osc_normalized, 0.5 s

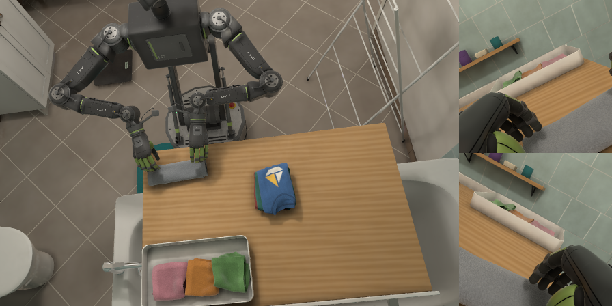R 530 -108 917, 37 25 -90, 92 5 39, 41, tips 15 19 124, 21 75 125, 4 76 126, -12 76 121, -28 78 109. L 516 48 917, 39 -21 -90, -92 -6 -38, 40, tips 15 -20 125, 21 -75 125, 4 -75 125, -12 -76 122, -27 -78 109. Base. Camera 1077 297 2248, -38 -7 -92, 8 99 -11

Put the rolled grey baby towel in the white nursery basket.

[-0.002, 0.004, -0.196, 0.003, -0.050, 0.000, 0.11, 0.000, 0.000, 0.000, 0.000, 0.000, 0.000, 0.000, 0.000, 0.000, 0.000, 0.000, 0.000, 0.000, 0.000, 0.000, -0.001, -0.002, -0.194, 0.004, -0.057, 0.001, 0.13, 0.000, 0.000, 0.000, 0.000, 0.000, 0.000, 0.000, 0.000, 0.000, 0.000, 0.000, 0.000, 0.000, 0.000, 0.000, 0.000, 0.000, 0.000]
